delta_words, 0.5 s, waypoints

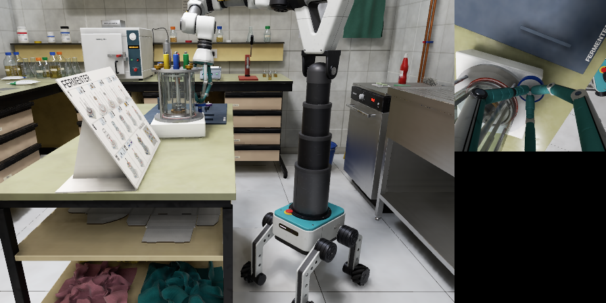R -114 223 1402, -11 99 -13, 98 8 -18, 5, tips 0 -8 199, 6 4 198, -9 5 200. Base. Camera 1157, 0 30 95, 100 0 0

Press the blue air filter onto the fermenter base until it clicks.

R right 1 up 2 away 1 tipaway 0 open 6t500497500i503501500m497502500 B500500500
